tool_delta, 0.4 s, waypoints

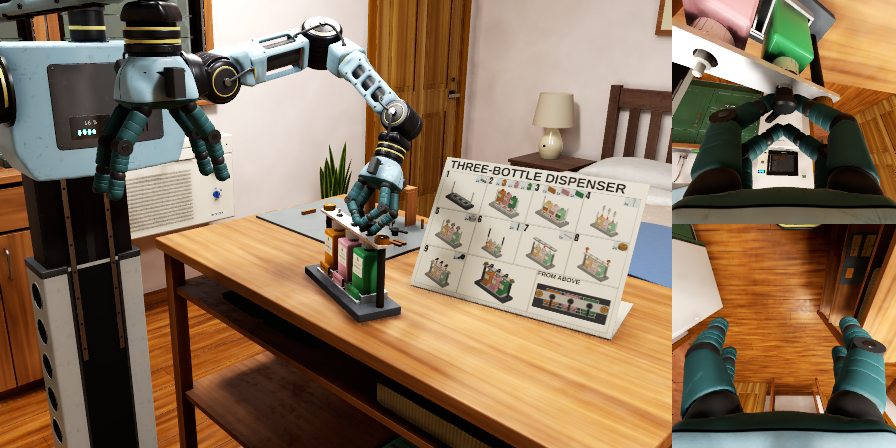R -196 165 691, 0 100 0, 74 0 67, 112, tips 19 -66 131, 19 66 131, -19 66 131, -19 -66 131. L 59 368 1142, -33 85 -41, 80 2 -60, 8, tips 18 13 129, 19 -12 130, -19 -6 128, -19 5 127. Base. Camera 548, 0 31 95, 100 -1 0

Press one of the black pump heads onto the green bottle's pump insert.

R500501500 L500500500499500500508t500505500i500495500m500492501r500508501 B500500500
